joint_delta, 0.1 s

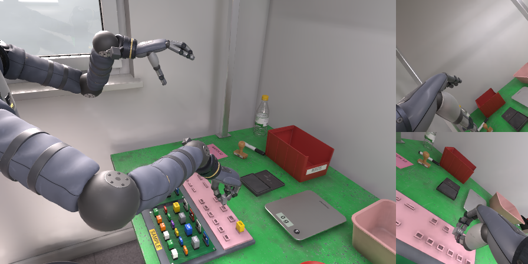R joints 62 47 -81 86 40 -50 57, 640 -268 846, 4 2 -100, 100 -5 4, 11, tips 15 34 124, 24 60 125, 7 60 125, -9 41 57, -21 40 52. L joints 60 13 -50 117 4 -83 47, 587 -27 1191, 64 -18 -74, -72 20 -67, 96, tips 15 12 123, 21 -106 124, 4 -106 125, -13 -107 122, -28 -104 102. Torso joints 723. Base. Camera 239 -823 1421, 42 78 -46, 89 -46 3

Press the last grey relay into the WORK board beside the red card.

R480483512566456448569489t501514496i499493498m500493497r499501499l500501499
